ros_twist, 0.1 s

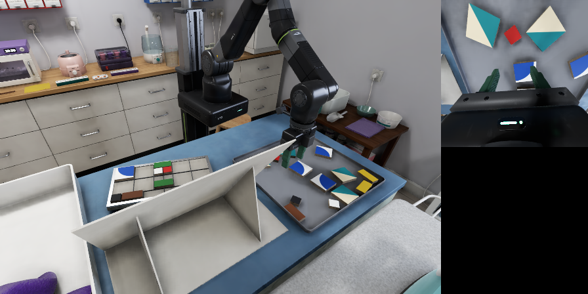R 627 -135 52, 0 0 -100, 2 100 0, 67. Base. Camera 944 -711 541, -62 52 -58, 64 77 1

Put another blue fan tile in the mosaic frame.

twist: {linear: {x: 0.049, y: 0.049, z: -0.019}, angular: {x: 0.02, y: -0.01, z: 0.13}}
gripper: {position: 0.067}
cmd_vel: {linear: {x: 0.000, y: 0.000}, angular: {z: 0.00}}
